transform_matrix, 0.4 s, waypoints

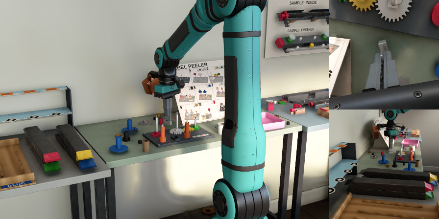R 580 133 68, 0 -1 -100, -65 76 -1, 2. Camera -1042 406 568, 95 -15 -28, -16 -99 -1
matrix: -0.757 -0.653 -0.001 0.580 -0.653 0.757 -0.008 0.133 0.006 -0.006 -1.000 0.068; gripper: 0.002

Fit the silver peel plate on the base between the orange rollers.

matrix: -0.921 -0.389 -0.003 0.468 -0.389 0.921 -0.003 0.154 0.004 -0.002 -1.000 0.085; gripper: 0.001
